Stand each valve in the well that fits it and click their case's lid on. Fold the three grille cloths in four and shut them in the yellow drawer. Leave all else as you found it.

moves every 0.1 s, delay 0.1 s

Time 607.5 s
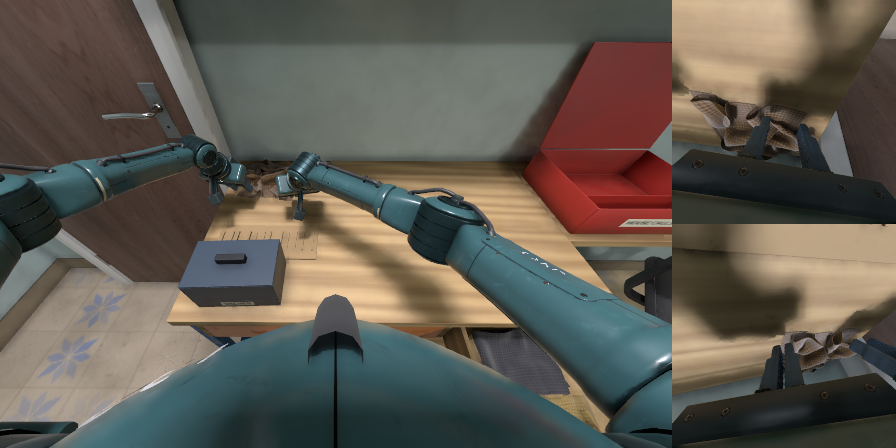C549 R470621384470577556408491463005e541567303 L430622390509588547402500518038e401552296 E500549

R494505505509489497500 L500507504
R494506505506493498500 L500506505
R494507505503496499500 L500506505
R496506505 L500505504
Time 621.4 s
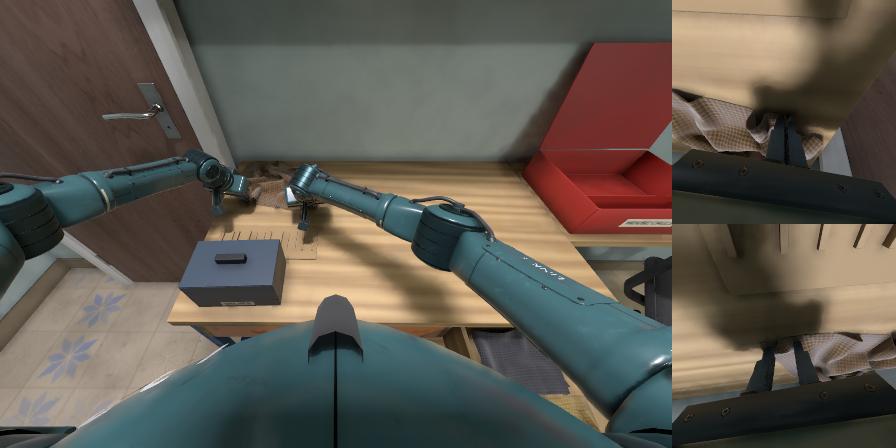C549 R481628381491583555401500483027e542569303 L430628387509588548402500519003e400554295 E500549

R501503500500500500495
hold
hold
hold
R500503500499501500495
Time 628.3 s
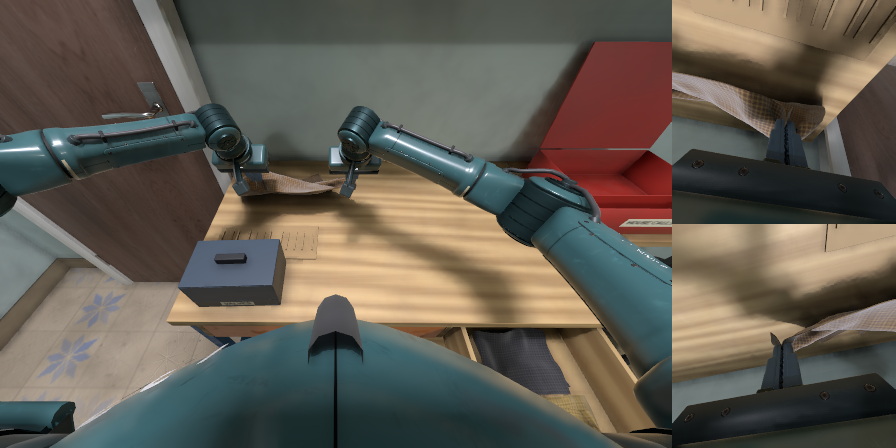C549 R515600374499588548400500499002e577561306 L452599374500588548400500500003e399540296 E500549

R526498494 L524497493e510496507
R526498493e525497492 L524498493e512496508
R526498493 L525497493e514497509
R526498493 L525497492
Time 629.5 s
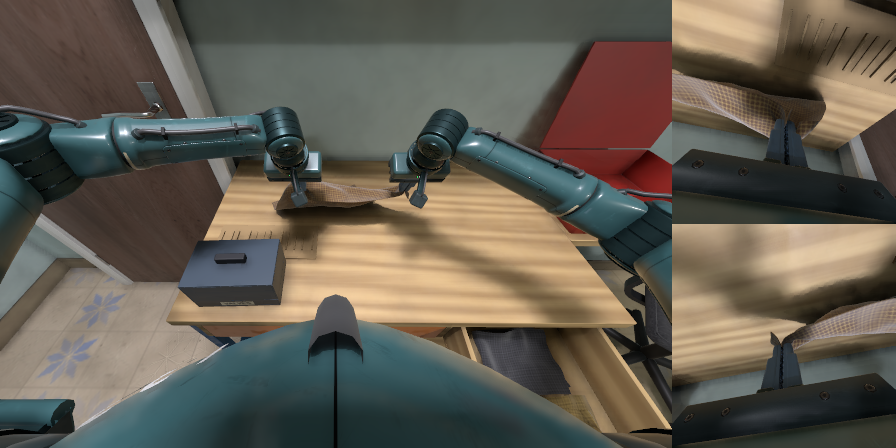C549 R547597362500589546400500499002e607559291 L482596361500589545400500499003e415537305 E500549

R523498486498500500500 L521498484498500500500
R522499485498500500500 L520498484497500500500
R521498484497500500500 L519497484497500500500
R520496484497500500500 L517495483497500500500
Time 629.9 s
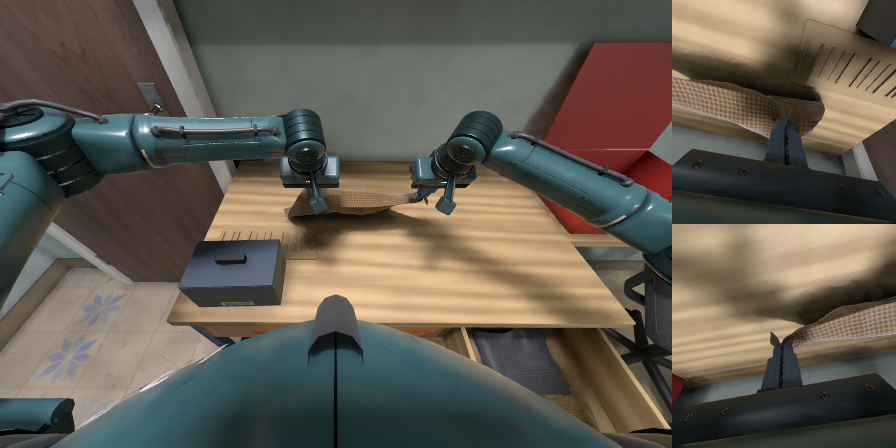C549 R557596355499590543400500499002e615558284 L491596354500591542400500499003e421537307 E500549

R518494483497500500500 L515493481497500500500
R515492480497500500500 L512491480497500500500
R512490479496501499500 L509489479496500500500e505491501
R510489478495501499500e511490489 L508488478496500500500
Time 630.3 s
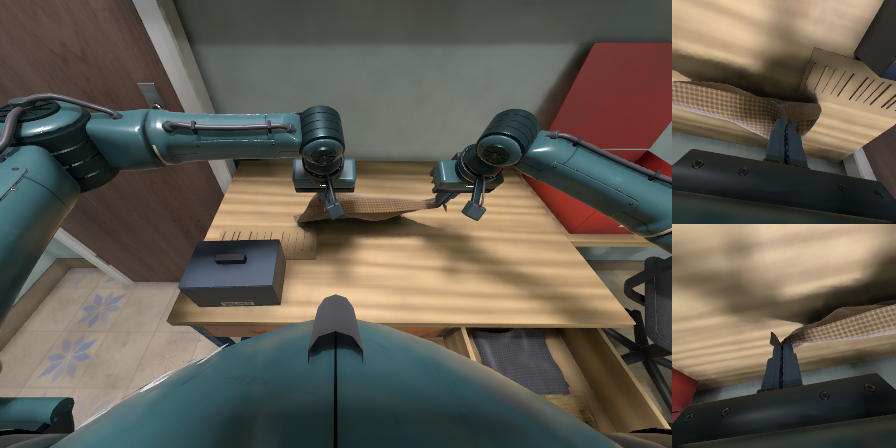C549 R564593347499592539400500499002e621555277 L497592345500593538400500500003e424535308 E500549

R509488477495500500500e511489488 L507488478496500500500
R509488477496500500500e511489487 L507488478496500500500
R508488477496500500500 L507487478495499500500
R508487478495500500500 L507487478495500500500
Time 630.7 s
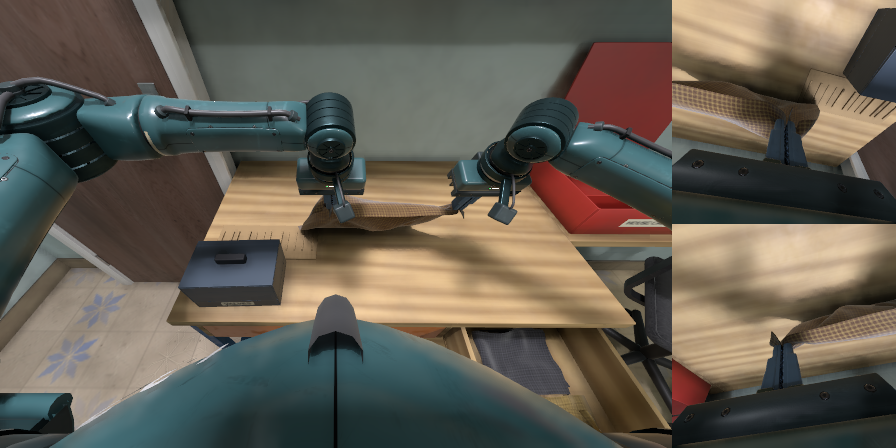C549 R568588337500594533400500499002e625550272 L500587336500595532400500500003e426532308 E500549

R507485479495500500500 L505486479496500500500
R506484480495500499500 L503483481496500500500
R504482481495500499500 L502481483495500500500
R502480483494500500500 L501480484494500500500
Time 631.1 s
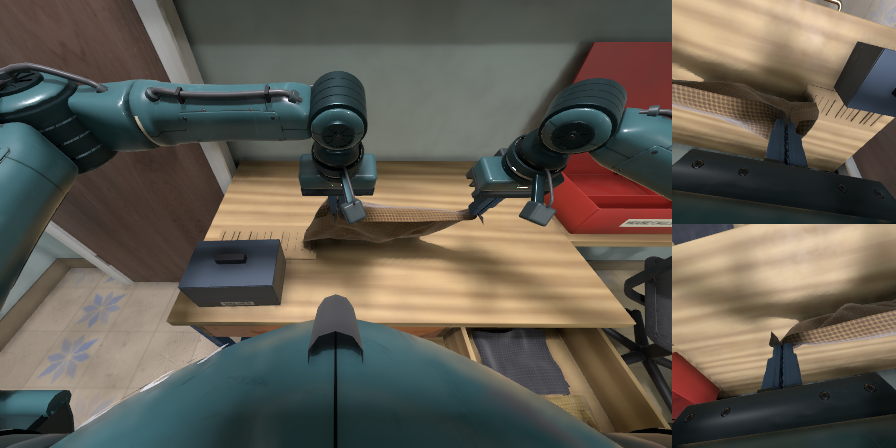C549 R570581328500596527400500499002e627547269 L502580327500597526400500499003e427529308 E500549

R502478484494500500500 L500479485495500501500
R502477485495501499500 L500479486495500501500
R501478485495501499500 L500479485495500500500
R500479485494500500500 L499479486495499500500
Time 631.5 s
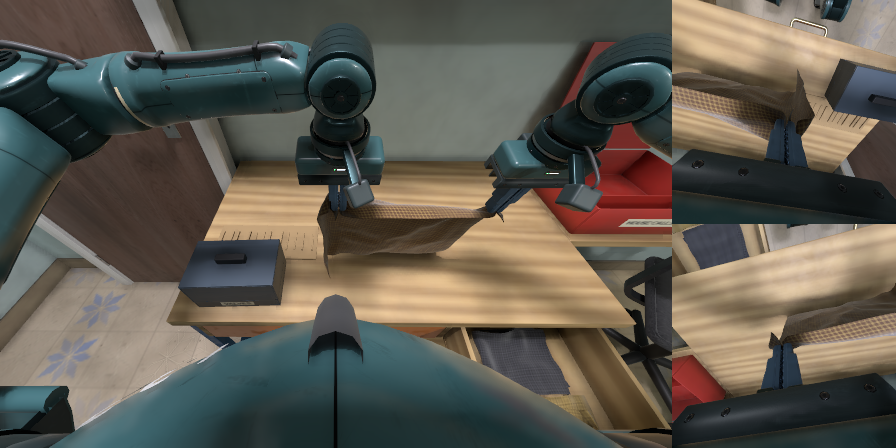C549 R571571321500598519400500500002e627544270 L503571320500598518400500500003e428525308 E500549

R500479486494500500500e500489503 L499480487495499500500
R501482489496500499500e500485501 L500483489495500500500e502489498
R501487491497500499500e501485500 L500487491
R501492494497500500500e501491499 L500492494498500500500
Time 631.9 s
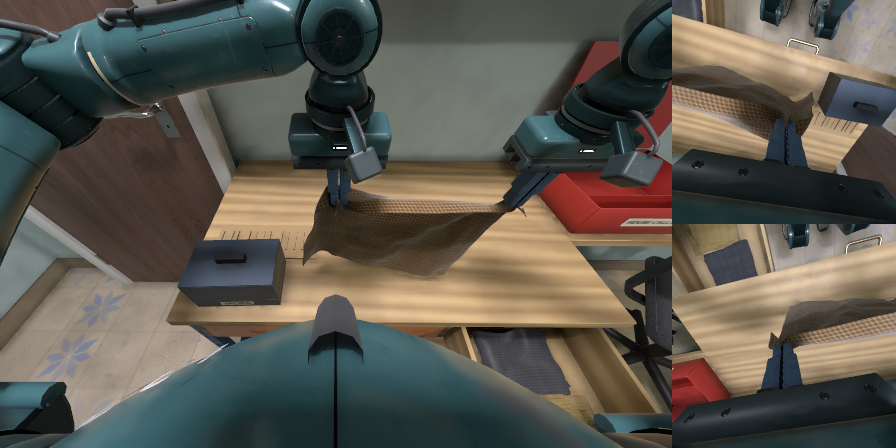C549 R569562318500599512400500499002e626537272 L501561317500599511400500499003e427519309 E500549

R501496497e501495499 L500496497
Re501496499 Le500499500
R500500500
hold
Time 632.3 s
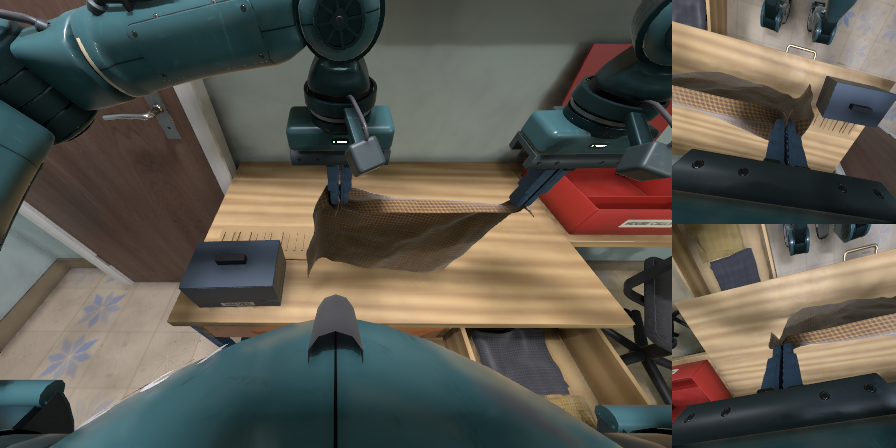C549 R571562314500599510400500499002e628537270 L503562314501599510400501499003e428521307 E500549

hold
hold
hold
hold
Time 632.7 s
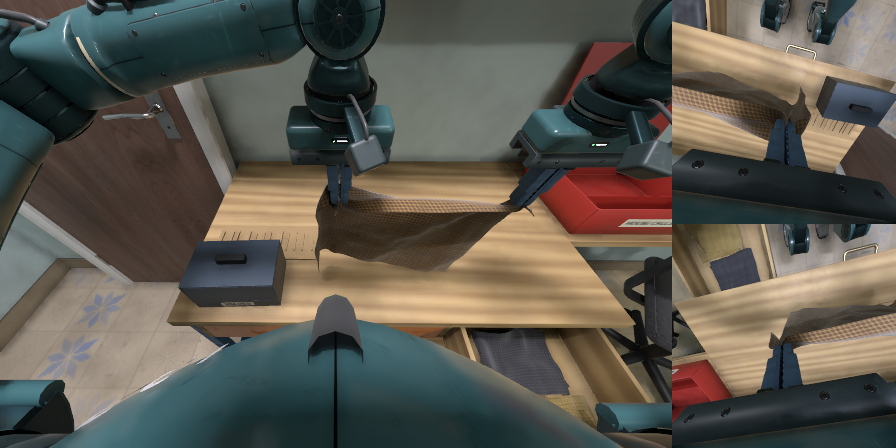C549 R571562314500599510400500499002e628537270 L503561314501599510400501499003e428520307 E500549

hold
hold
hold
hold
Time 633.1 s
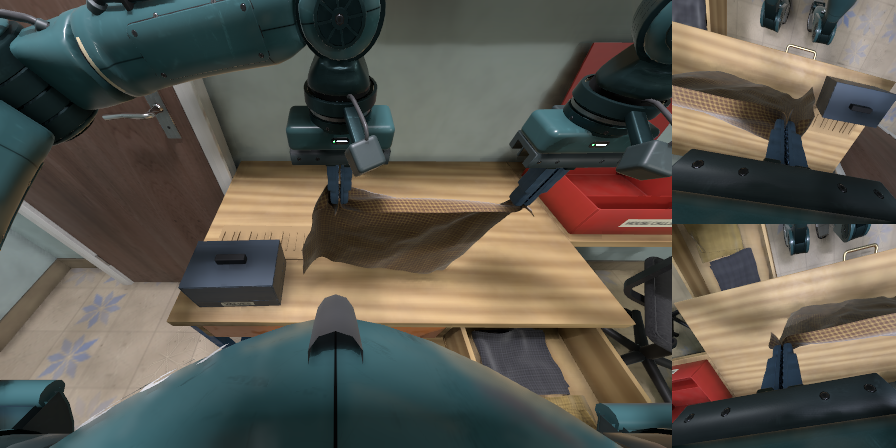C549 R571562314500599510400500499002e627537270 L503561314501599510400501499003e428520307 E500549

hold
hold
hold
hold
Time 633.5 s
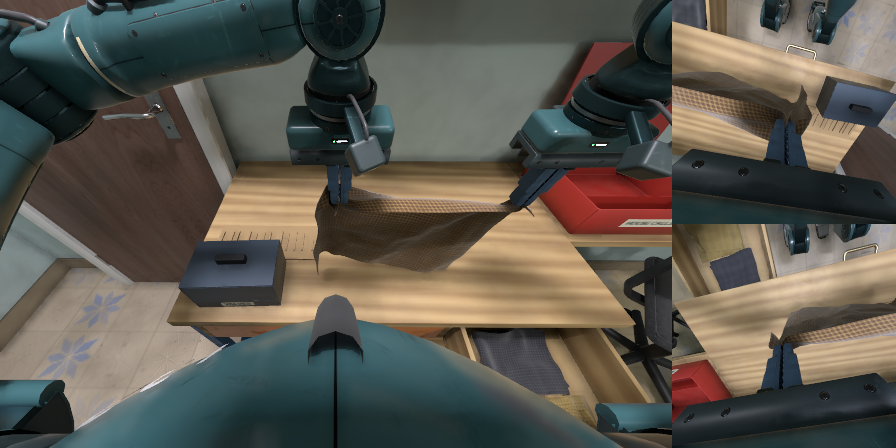C549 R571562314500599510400500499002e627537270 L503561314501599510400501499003e428520307 E500549

hold
hold
hold
hold
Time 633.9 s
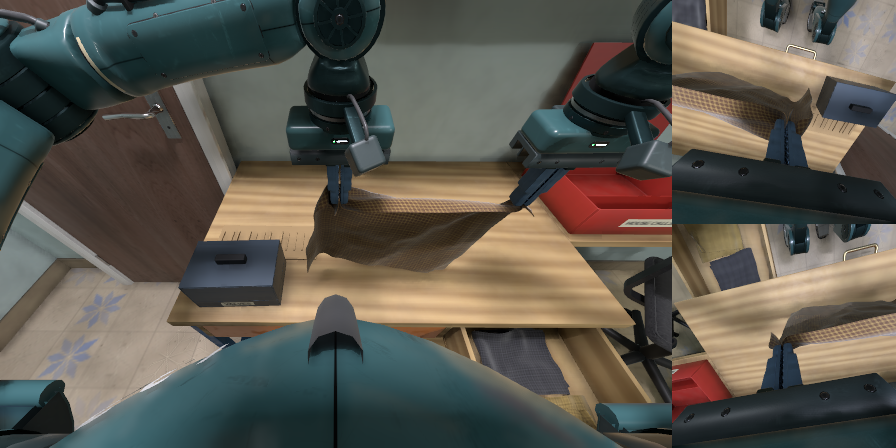C549 R571562314500599510400500499002e627537270 L503561314501599510400501499003e428520307 E500549

hold
hold
hold
hold
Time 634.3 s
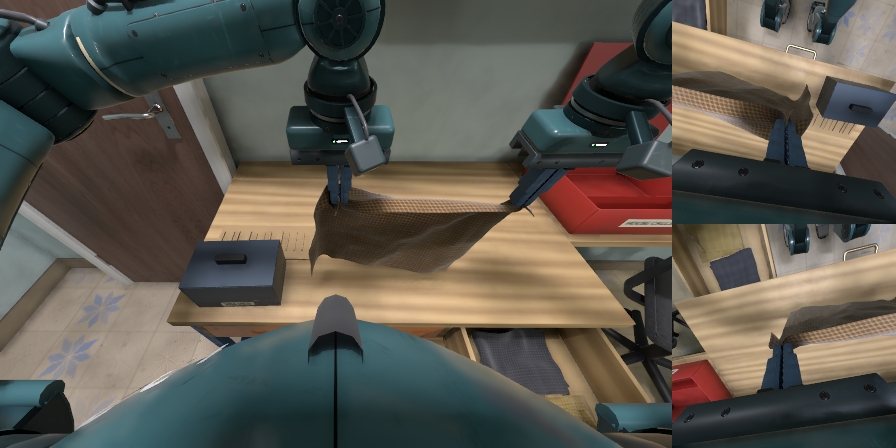C549 R571562314500599510400500499002e627537270 L503561314501599510400501499003e428520307 E500549

hold
hold
hold
hold
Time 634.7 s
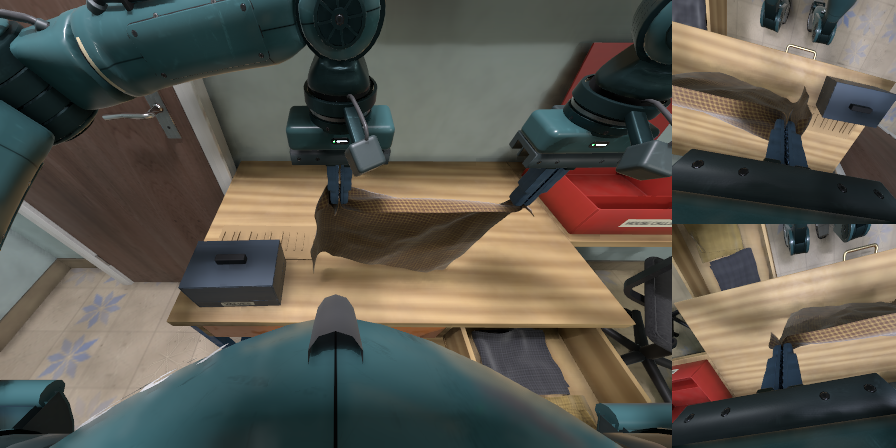C549 R571562314500599510400500499002e627537270 L503561314501599510400501499003e428520307 E500549

hold
hold
hold
hold
